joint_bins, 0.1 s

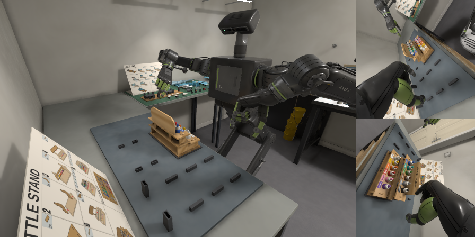R joints 113 65 -96 134 78 -58 -1, 422 -172 1021, 46 -20 -87, 39 92 -1, 39, tips 16 10 125, 15 85 126, 6 44 74, -10 40 66, -22 39 59. L joints 78 85 -59 110 120 -71 -72, 417 327 1025, 42 0 -91, -1 100 0, 39, tips 15 -9 125, 15 -84 125, 6 -43 74, -10 -40 66, -21 -39 59. Torso joints 358. Base. Camera 850 588 1283, -53 -74 -42, -81 59 -1

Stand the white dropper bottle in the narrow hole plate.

127 141 131 121 148 127 97 104 128 128 128 128 128 128 128 128 128 128 128 128 128 128 128 128 128 128 128 128 128 128 105 128 128 128 128 128 128 128 128 128 128 128 128 128 128 128 128 128 128 128
